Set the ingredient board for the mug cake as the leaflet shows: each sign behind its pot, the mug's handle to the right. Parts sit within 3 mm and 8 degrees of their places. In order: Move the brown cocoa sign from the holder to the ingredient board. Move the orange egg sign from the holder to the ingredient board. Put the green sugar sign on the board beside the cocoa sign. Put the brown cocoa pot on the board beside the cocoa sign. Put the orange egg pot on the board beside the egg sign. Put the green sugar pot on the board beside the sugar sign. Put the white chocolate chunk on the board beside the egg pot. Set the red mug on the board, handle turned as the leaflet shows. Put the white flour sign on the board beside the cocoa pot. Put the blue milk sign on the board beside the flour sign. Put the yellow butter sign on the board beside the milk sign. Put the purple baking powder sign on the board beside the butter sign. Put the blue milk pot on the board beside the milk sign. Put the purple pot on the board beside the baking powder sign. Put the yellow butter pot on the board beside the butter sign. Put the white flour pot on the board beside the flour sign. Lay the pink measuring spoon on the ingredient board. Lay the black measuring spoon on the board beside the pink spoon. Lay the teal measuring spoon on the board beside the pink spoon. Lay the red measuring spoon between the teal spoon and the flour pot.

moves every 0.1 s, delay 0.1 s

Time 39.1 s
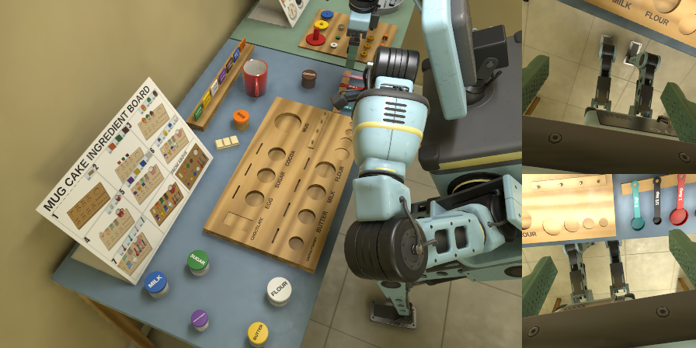C555 R556669468501600500524500597110e598638529 L556668386499600500524501597110e546641315

hold
L496503494500504500500
L491509485500511500500
L484515476500514500500
L480519469500515500500
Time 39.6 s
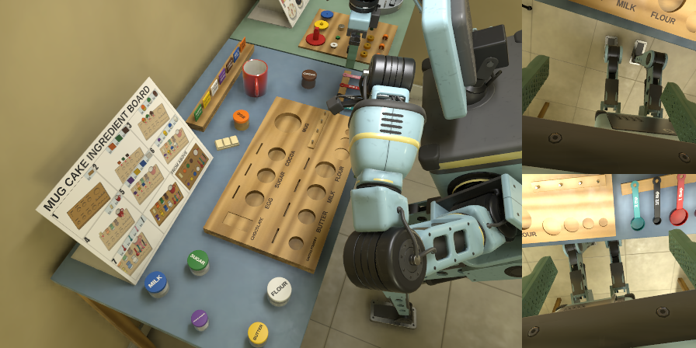C555 R556669468501600500524500597110e598638529 L552672380499600500537501593110e546647310

L478521465500516500500
L477522464500516500500
L476522464500515500500
L476522463500515500500e518524470
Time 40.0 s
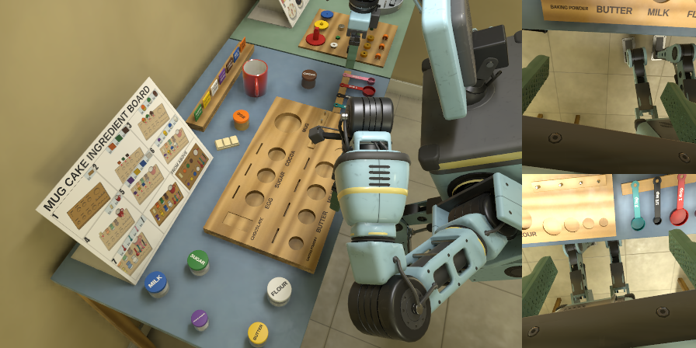C555 R556669468501600500524500597110e598638529 L542682364500600500558500581110e550661295

L477522463500515500500
L477521463500515501500
L476521464499516501500
L476522464499516500500
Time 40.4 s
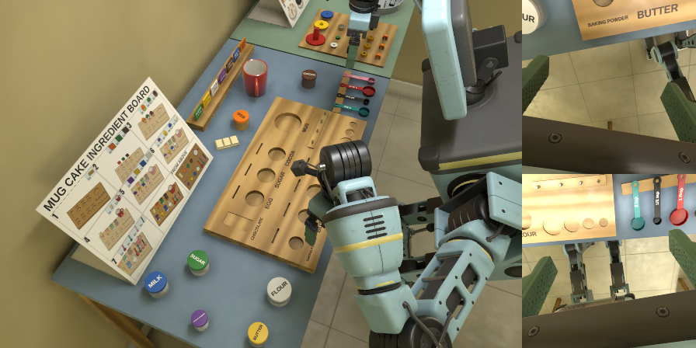C555 R556669468501600500524500597110e598638529 L532691348500600500576500565110e560670284

L478521466500515500500
L481518469500515501500
L484514475499516501500
L488511482499516500500
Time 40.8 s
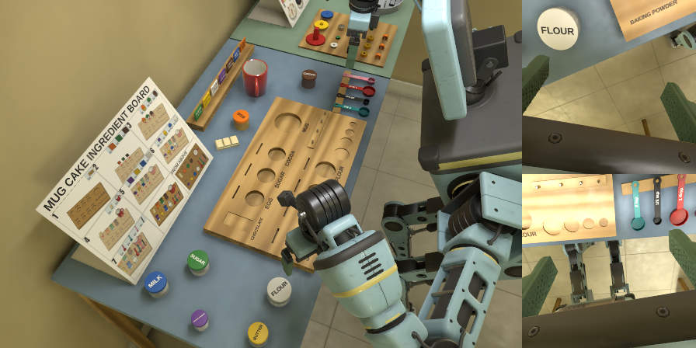C555 R557669468501600500524500597110e598638529 L523700334500600500589500546110e567676278

L493507490500511500500
L497502496
L499500499500501501500
L500500500
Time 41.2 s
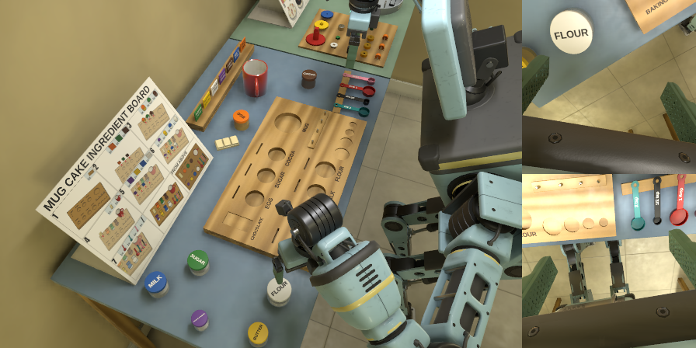C555 R556669468501600500524500597110e598638529 L522701331500600500593500536110e568677277

hold
B502502499
B509507496
B517513493
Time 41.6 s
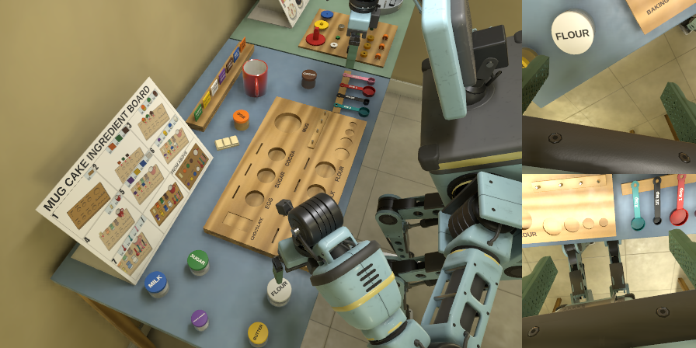C555 R556669468500600500524500597110e597638528 L520701331499600500593501536110e566677277

L497502499500500499500 B526520490
B533525487
B538529485
B540532483
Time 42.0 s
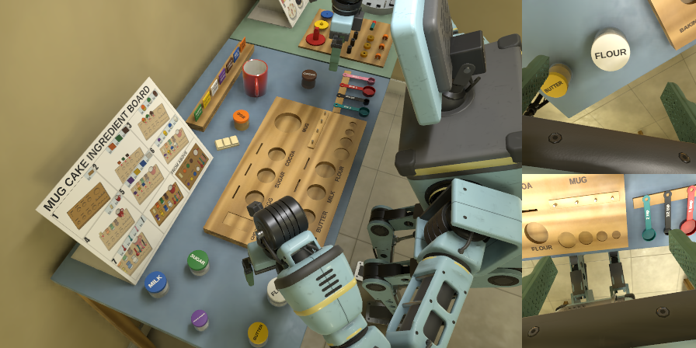C555 R544669465501600500527500596110e589638525 L504701329500600500594500533110e552677274

B542533483
B542532483
B540530484
B536527485
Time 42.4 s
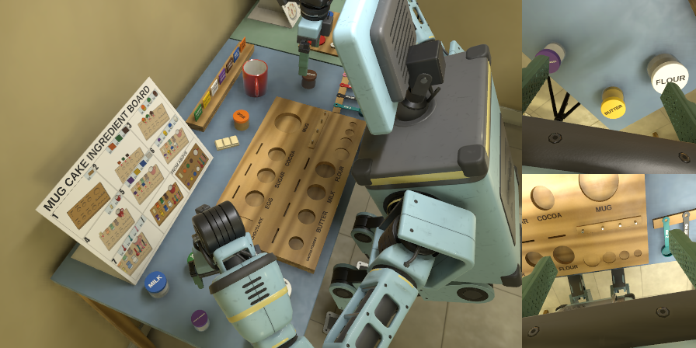C555 R525669461501600500532500595110e574638518 L478702327500600500596500528110e523677270

B530523488
B523518490
B515512493
B507505497
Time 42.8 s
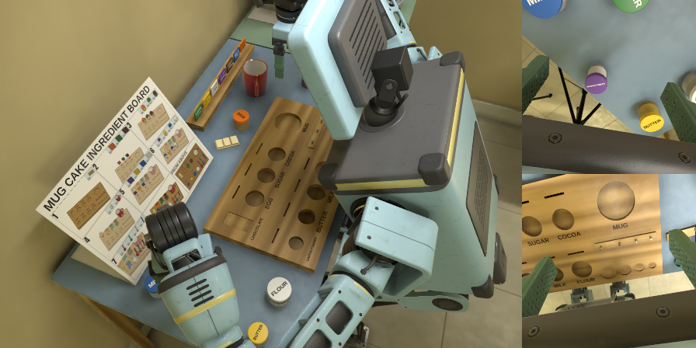C555 R512670459501600500536500593110e561638513 L460702327500600500597499524110e500677268

hold
hold
hold
hold
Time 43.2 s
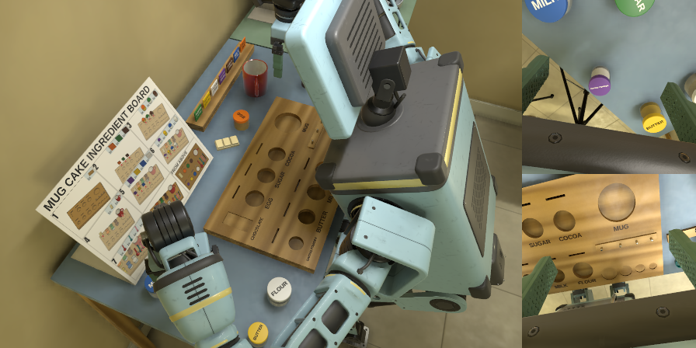C555 R513669459501600500536500593110e561638514 L461701327500600500597500524110e500677268

hold
hold
hold
R493506510500510500460
R485512522500519500460
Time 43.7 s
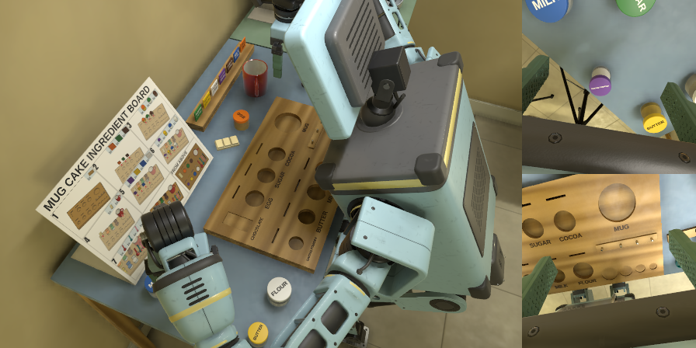C555 R512669459501600500536500593110e561638513 L460701327500600500597500524110e500677268

R479517532500522500460
R476520538500522500460e503512509
R474522540500522501460e502512508
R473522540500523501460e501512507
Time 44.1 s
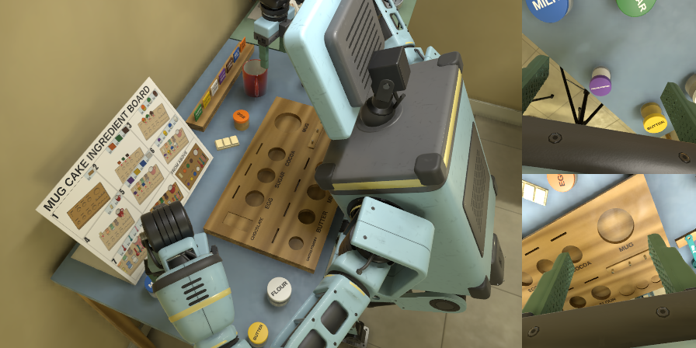C555 R504677471501600500563499578066e562643517 L460701327500600500597500524110e500676268

R473521540500523500467e496511504
R473521541500522500500e494511503
R473522541500522501500e492512502
R473522541501522501500e491511500
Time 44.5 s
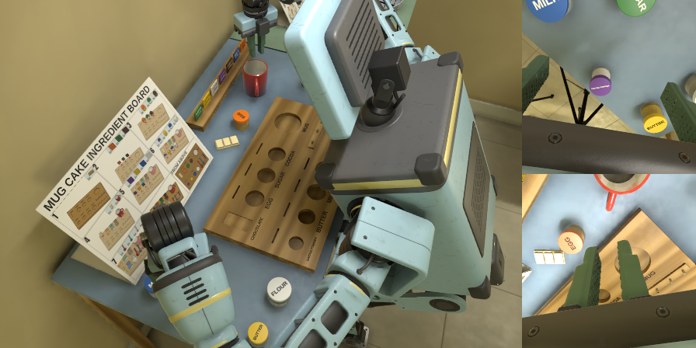C555 R490687491501600499588500548018e559650519 L460701327500600500597500524110e500676268

R472522540501522500500e487511497
R472522540500522501500e483509495
R473524540500522501500e482511494
R474525538501522501500
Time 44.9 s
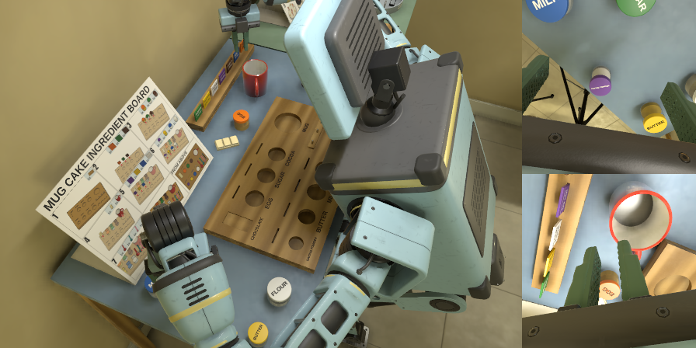C555 R477698509500600499599500515018e552654517 L460701327500600500597500524110e500677268

R477527533501522500500
R481529526500522500500
R488527516501523501500
R494521507501521501500
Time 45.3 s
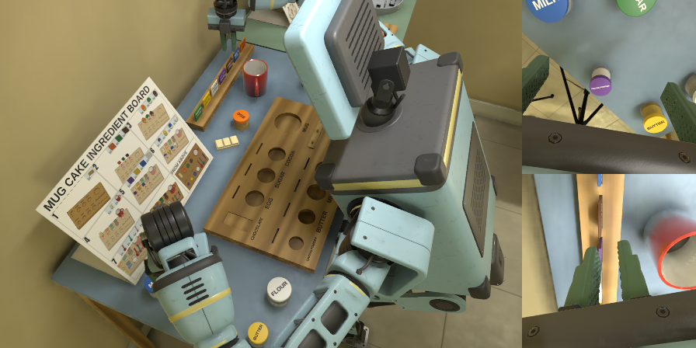C555 R468710522501600499598499481018e544661514 L460701327500600500597500524110e500677268

R498511502500512501500
R499503500500504500500
hold
hold
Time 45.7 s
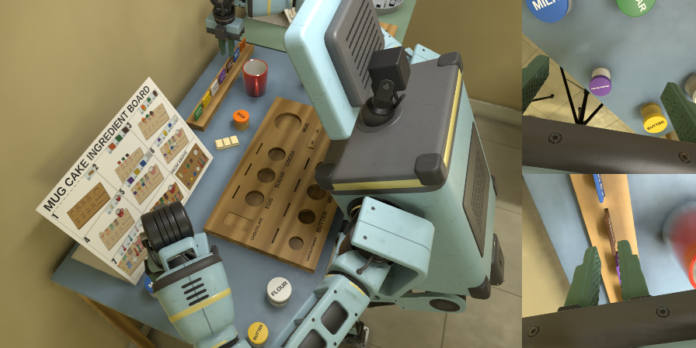C555 R467714523500600500594500466018e544662514 L460701327500600500597500524110e500677268

R502514501
R503528502500501501500
R502530502
R500524500500500500500
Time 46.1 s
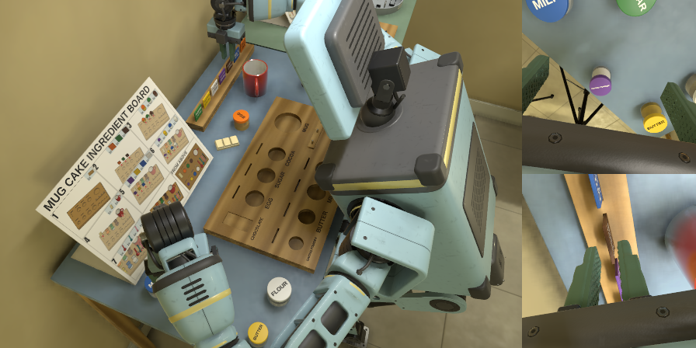C555 R468722524500600500594500465018e545666516 L460701327500600500597500524110e500677268

R500514500
hold
R500500500
hold
R500500500500500500482
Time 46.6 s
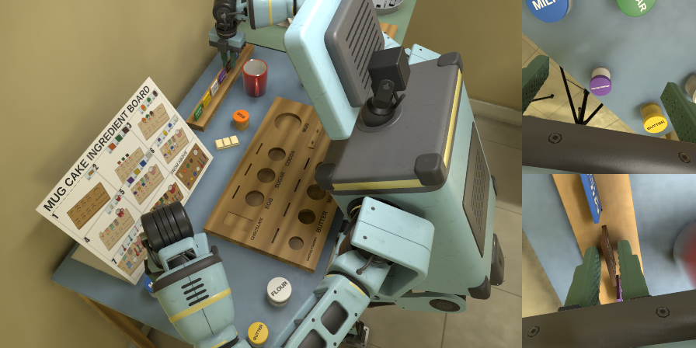C555 R468727524500600500594500465018e545668516 L460701327500600500597500524110e500677268

hold
R500500500
hold
hold
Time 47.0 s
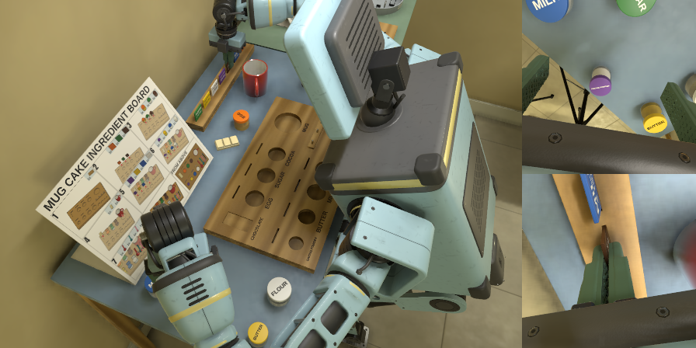C555 R468727524500600500594500465002e545668516 L460701327500600500597500524110e500677268

hold
R500498500
R500486500
R500471499
R501457496
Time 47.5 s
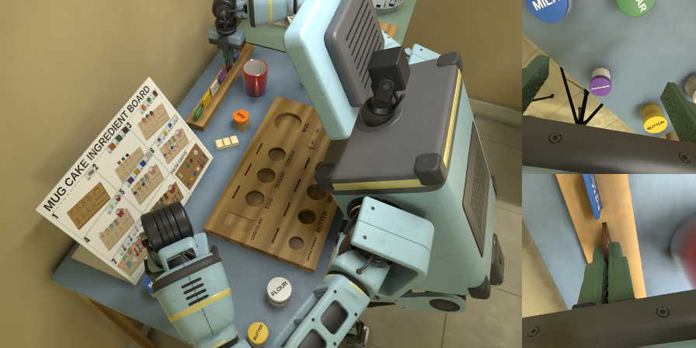C555 R468721524500600500594500465002e545665516 L460701327500600500597500524110e500677268

R502451492e500475493
R505452482
R508459471
R512477460
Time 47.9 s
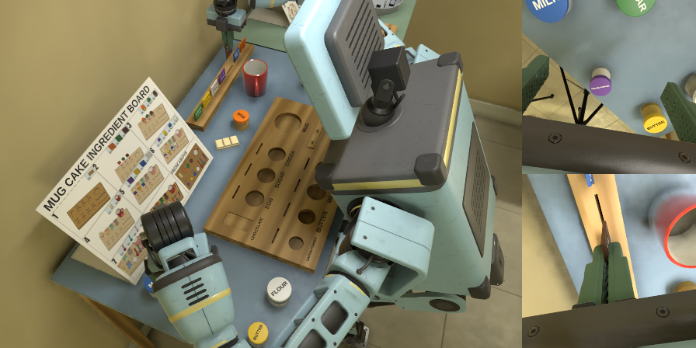C555 R470700516500600500594501465002e547655514 L460701327500600500597500524110e500677268

R514495452
R514506449
R514510448499501500500e505494501
R514512448
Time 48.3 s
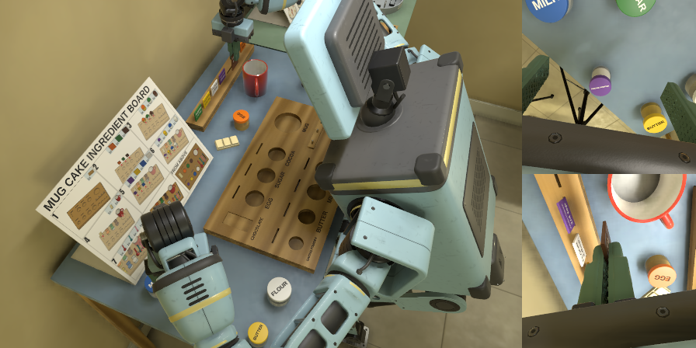C555 R476700497500600501594501465002e551653515 L460701327500600500597500524110e500677268

R514512448
R514512448
R514512448
R515512448
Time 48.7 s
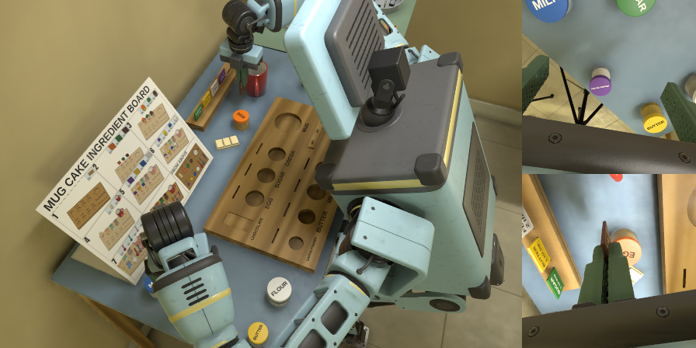C555 R483705474499600500593501464002e550651514 L460701327500600500597500524110e500677268

R515512449e486492485
R514511449e485491483
R514511449
R513514453500501500500
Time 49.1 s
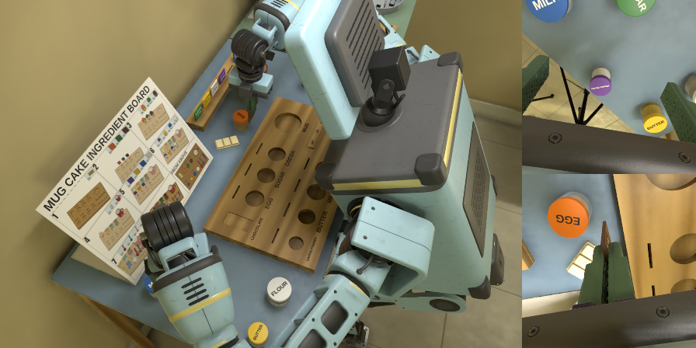C555 R490710451500600500593500464002e545648508 L460701327500600500597500524110e500676268

R511516459
R507516471
R504516484
R502510494
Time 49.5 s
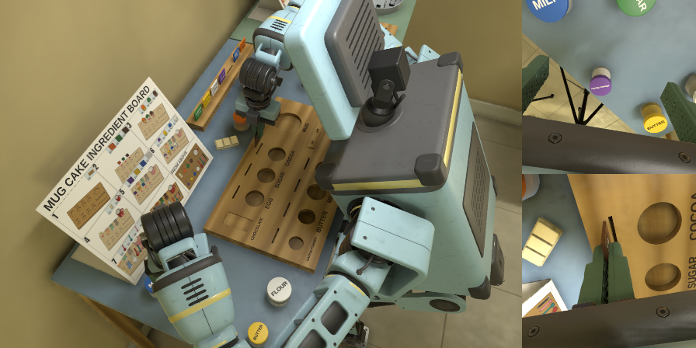C555 R495717436500600501593501463002e537648500 L460701327500600500597500524110e500677268

R501503499499500500500
hold
R500500500
hold
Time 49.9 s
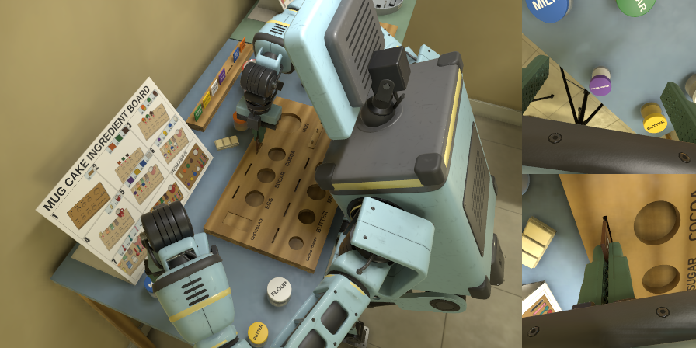C555 R495719435500600500593500463002e536649500 L460701327500600500597500524110e500677268

R500502500500500499500
R500504501
R500505501
R501505500
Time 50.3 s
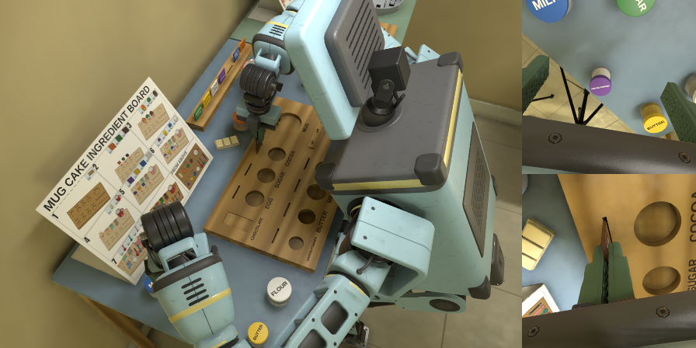C555 R495720435501600500593499463002e536650500 L460701327500600500597500524110e500677268

R501505500
R500506500
R500506500
R500505500
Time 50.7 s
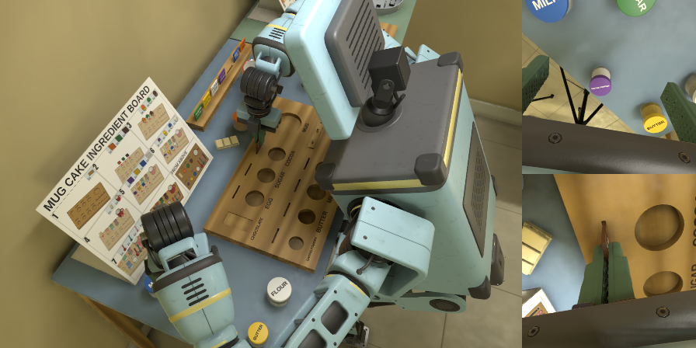C555 R496723435501600500593499463002e535651500 L460701327500600500597500524110e500677268

R500505500
R500506500
R500505500
hold
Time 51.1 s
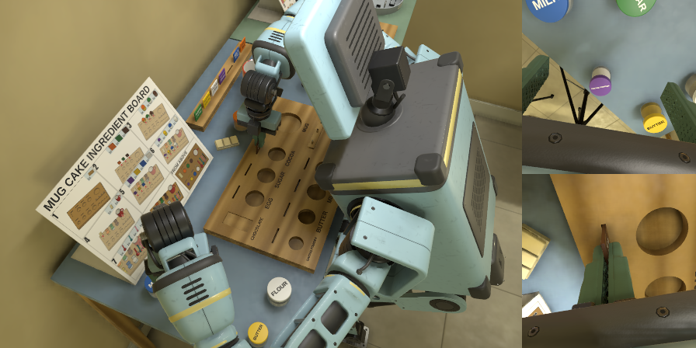C555 R496725435501600500593499463002e535653500 L460701327500600500597500524110e500677268

R500501500
hold
hold
R500501500501500500516
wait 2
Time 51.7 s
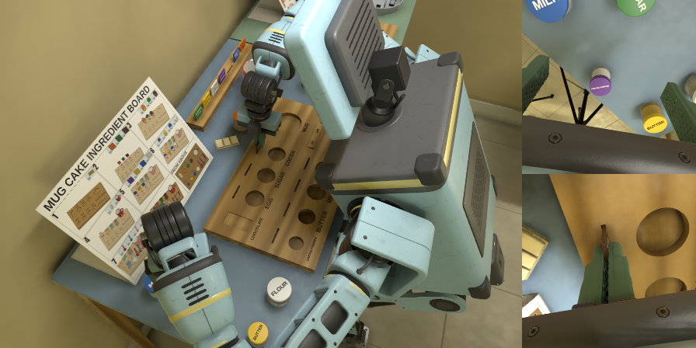C555 R496725435501600501593500463009e534653500 L460701327500600500597500524110e500677268

hold
R500496500
R500484500499500500500e505490500
R500472504
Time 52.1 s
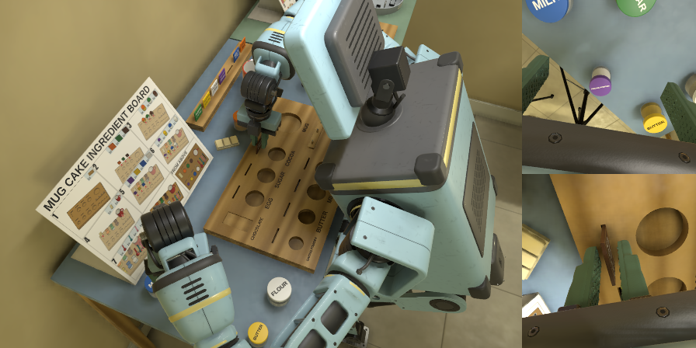C555 R496722435501600500593499463018e535651499 L460701327500600500597500524110e500676268

R499466515
R497469528
R495480541
R494491548
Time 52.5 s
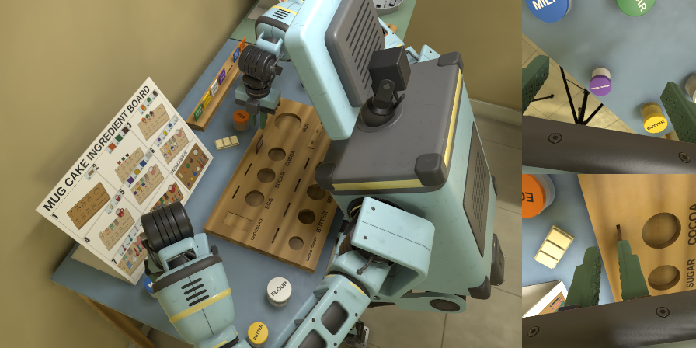C555 R494710444500600500593500463018e541647503 L460701327500600500597500524110e500676268

R494496550e522505521
R494498551e521506519
R494498551501499500500e520508518
R494499550e518507515
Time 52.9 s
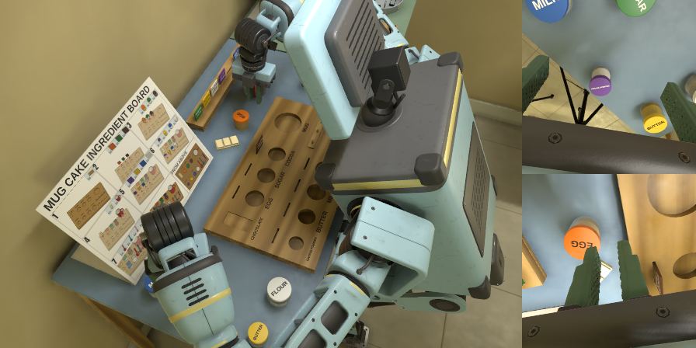C555 R491709469501600500593499464018e552651516 L460701327500600500597500524110e500676268

R494498550
R493498551
R493499551
R494499550
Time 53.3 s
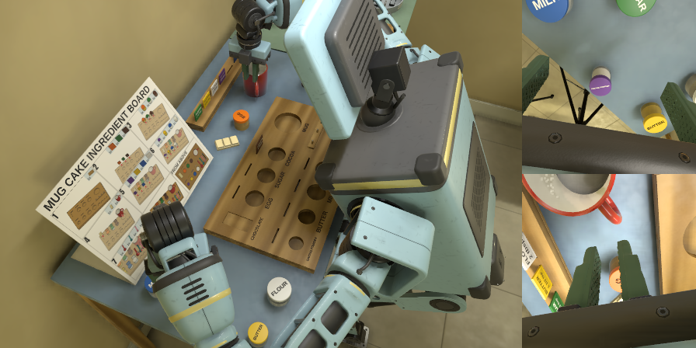C555 R487708492501600500593499464018e559655521 L460701327500600500597500524110e500676268

R494498550
R494498550e504503503
R494499550e501502501
R493498550e498504500
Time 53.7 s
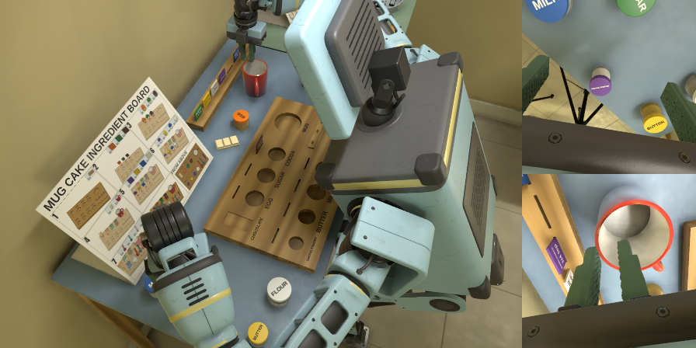C555 R485707511501600500593499464018e560657523 L460701327500600500597500524110e500677268

R493499550500499500500e494504498
R493499550
R494500550
R494503548
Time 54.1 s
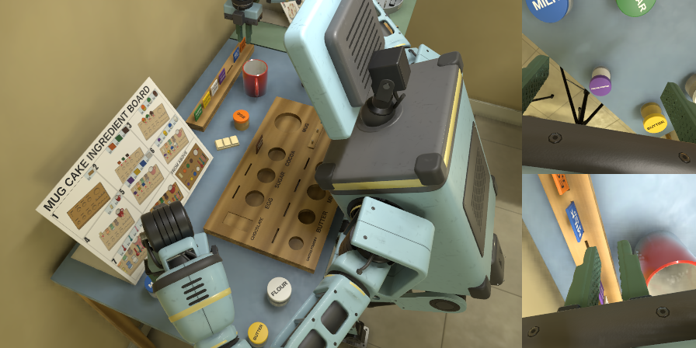C555 R481707534501600499594499465018e557659522 L460701327500600500597500524110e500676268

R494509542
R494515533
R496518520
R498516509
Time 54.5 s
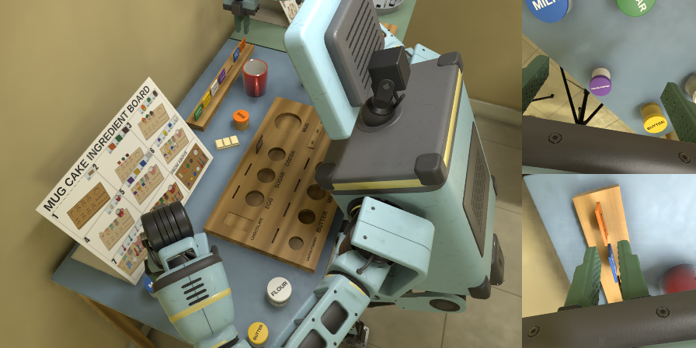C555 R479713551501600499594499465018e547665517 L460701327500600500597500524110e500676268

R499509503
R499502501501499501500
hold
hold
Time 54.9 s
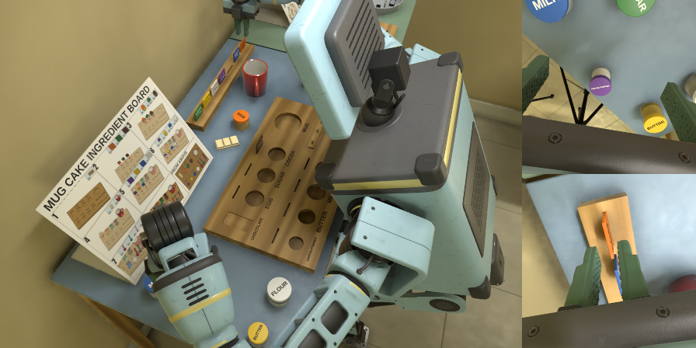C555 R479715552500600500594500466018e547666517 L460701327500600500597500524110e500676268

R499513500500501500500
R499526500
R500529500
R500523500
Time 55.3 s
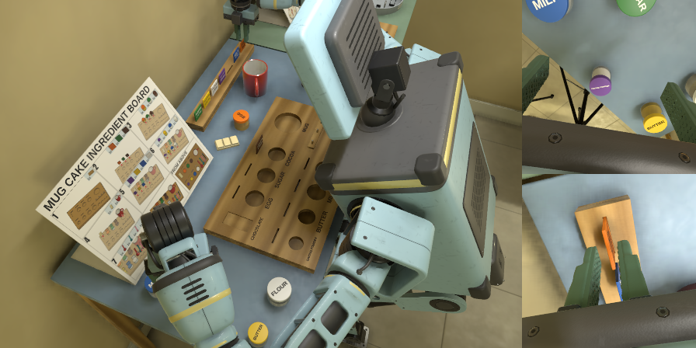C555 R478724552500600500594500465018e548670519 L460701327500600500597500524110e500676268

R500513500
hold
hold
R500500500500500500482
hold
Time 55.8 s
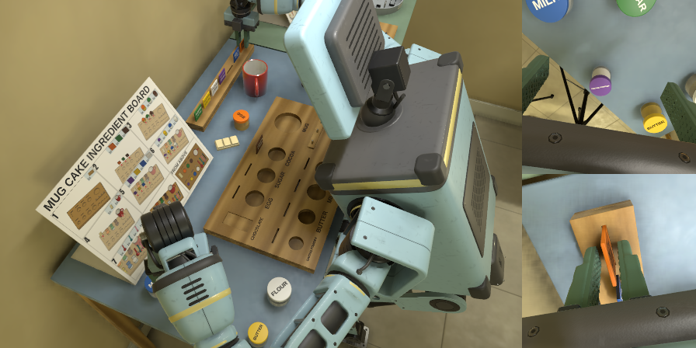C555 R479727552500600500594500465018e548671519 L460701327500600500597500524110e500676268

hold
hold
hold
hold
R500498500
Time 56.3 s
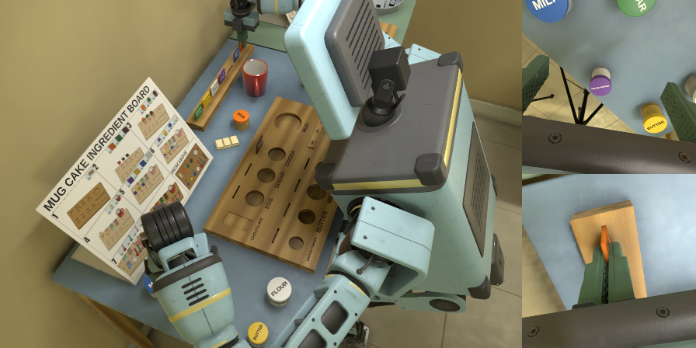C555 R479727552500600500594500465002e548671519 L460701327500600500597500524110e500676268

R500487499
R500473499
R500461497
R500454493
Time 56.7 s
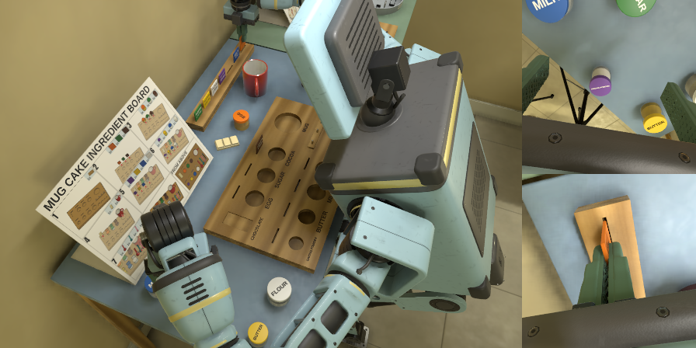C555 R479719552500600500594500465002e548669518 L460701327500600500597500524110e500676268

R500453485
R500457477
R500470465e512479501
R500484455
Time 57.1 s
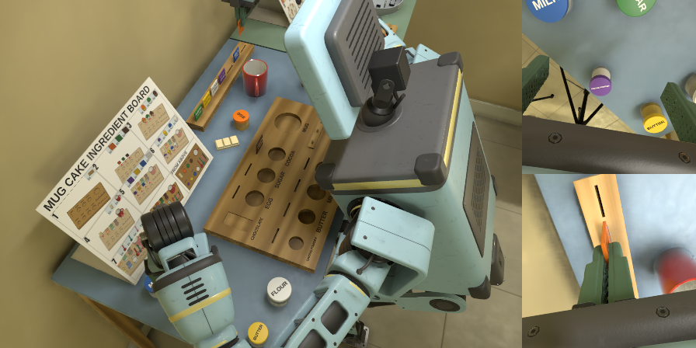C555 R478698541500600500594500465002e550657517 L460701327500600500597500524110e500677268

R500496451
R499503449
R499508448
R499507448499501500500
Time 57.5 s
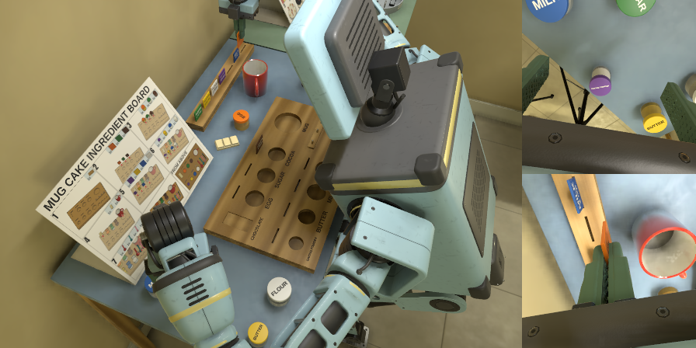C555 R479698522500600501594500465002e555654519 L460701327500600500597500524110e500677268

R500507448e498495497
R499507448
R499507449
R499507448
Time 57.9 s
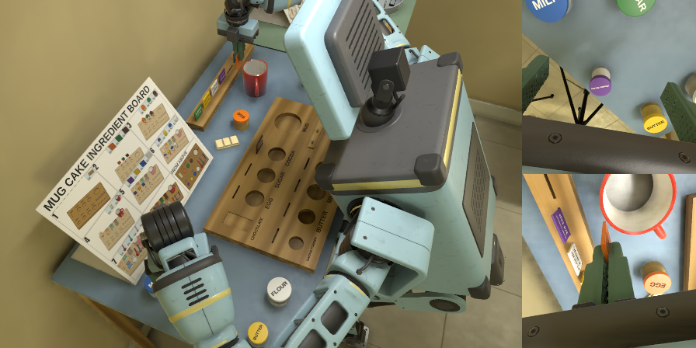C555 R479701496500600500593500464002e553652517 L460701327500600500597500524110e499677268

R499507449
R499506449e485492486
R500506449
R500506448
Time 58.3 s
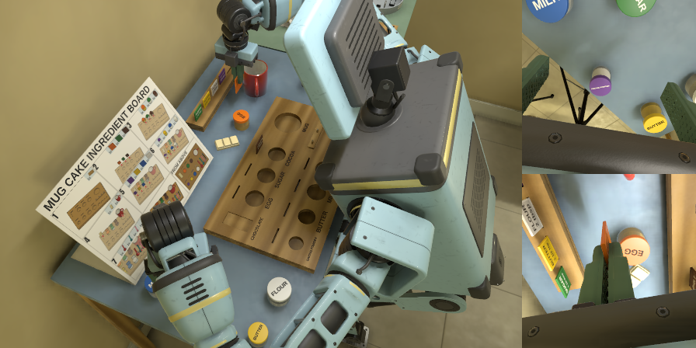C555 R479704476500600500593500464002e549651513 L460701327500600500597500524110e499677268

R499507448
R499507449
R499507449
R499506449e479494472
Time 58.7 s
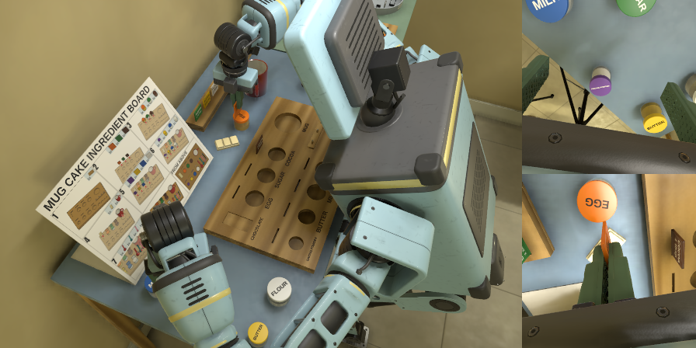C555 R480707453500600500593500464002e540649504 L460701327500600500597500524110e500677268

R500506449
R500506449500501500500
R499507449
R499507449
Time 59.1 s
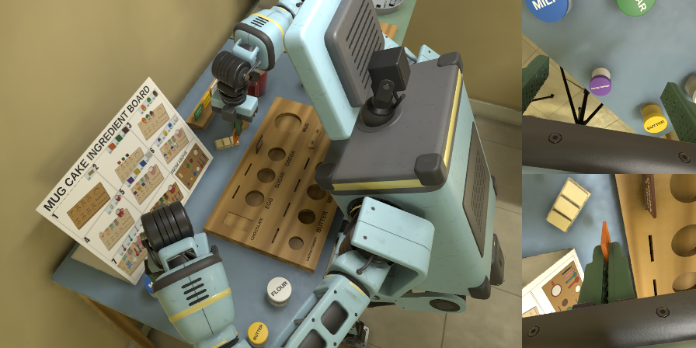C555 R480710427501600501593500463002e528648487 L460701327500600500597500524110e500677268

R499507449
R499507450499500500500e484501461
R500509454e487502464
R500511460e489505468
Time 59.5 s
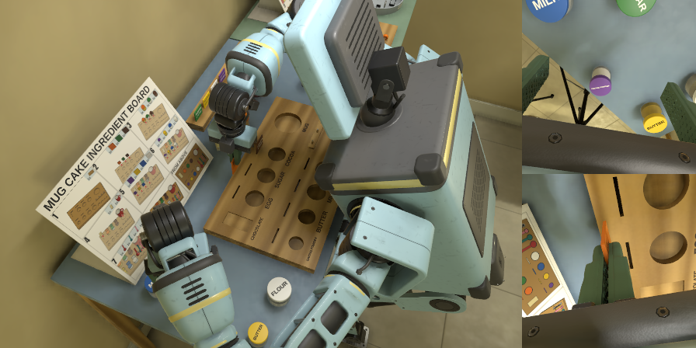C555 R480713408501600500593499463002e523648474 L460701327500600500597500524110e499677268

R500514473
R499514485
R499509494
hold
